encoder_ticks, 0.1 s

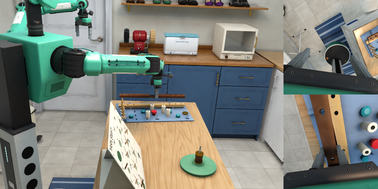R joints 83 29 -101 59 -88 74 -100, 741 -249 81, 1 0 -100, -76 -65 0, 31. L joints 121 43 -103 96 -67 97 -129, 569 252 431, 0 0 -100, 0 -100 0, 110. Torso joints 728. Base. Camera -814 -1265 818, 75 55 -37, 60 -80 4
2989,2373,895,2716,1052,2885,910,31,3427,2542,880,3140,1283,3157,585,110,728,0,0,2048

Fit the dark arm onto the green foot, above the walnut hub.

3015,2462,876,2815,1057,2886,991,0,3426,2541,880,3138,1283,3157,584,110,728,0,0,2048
